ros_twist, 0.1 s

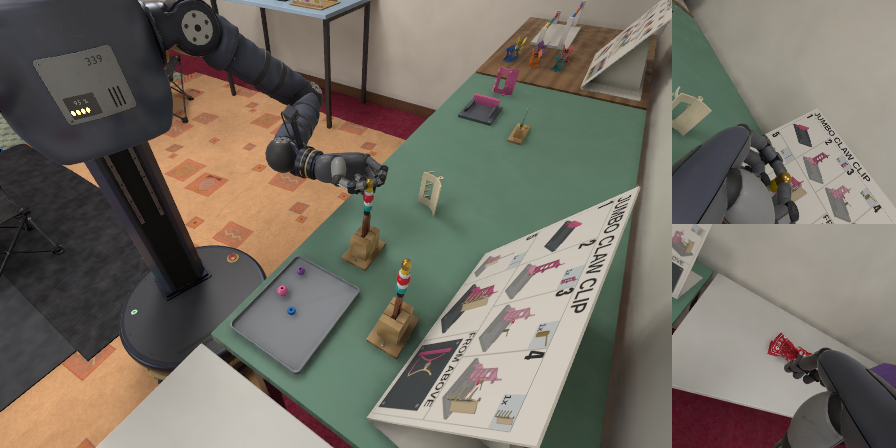R 477 -294 384, 0 0 -100, 100 0 0, 96, tips 15 -12 123, 21 106 124, 4 106 125, -13 107 122, -28 104 102. L 560 308 184, 97 -25 0, -25 -97 0, 0, tips 18 -36 105, 19 -57 108, 6 -44 67, -9 -40 59, -21 -40 54. Base. Camera 903 -51 584, -56 44 -70, 63 77 -1

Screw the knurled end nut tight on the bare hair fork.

right_twist: {linear: {x: 0.000, y: 0.000, z: 0.000}, angular: {x: 0.00, y: 0.00, z: 0.00}}
right_gripper: {position: 0.096}
right_thumb: {thumb_x: 0.000, thumb_y: 0.000, thumb_z: 0.000}
right_index: {index_x: 0.000, index_y: 0.000, index_z: 0.000}
right_middle: {middle_x: 0.000, middle_y: 0.000, middle_z: 0.000}
right_ring: {ring_x: 0.000, ring_y: 0.000, ring_z: 0.000}
right_little: {little_x: 0.000, little_y: 0.000, little_z: 0.000}
left_twist: {linear: {x: 0.005, y: -0.008, z: -0.001}, angular: {x: -0.01, y: 0.00, z: -0.39}}
left_gripper: {position: 0.000}
left_thumb: {thumb_x: 0.000, thumb_y: 0.000, thumb_z: 0.000}
left_index: {index_x: 0.000, index_y: 0.000, index_z: 0.000}
left_middle: {middle_x: 0.000, middle_y: 0.000, middle_z: 0.000}
left_ring: {ring_x: 0.000, ring_y: 0.000, ring_z: 0.000}
left_little: {little_x: 0.000, little_y: 0.000, little_z: 0.000}
cmd_vel: {linear: {x: 0.000, y: 0.000}, angular: {z: 0.00}}
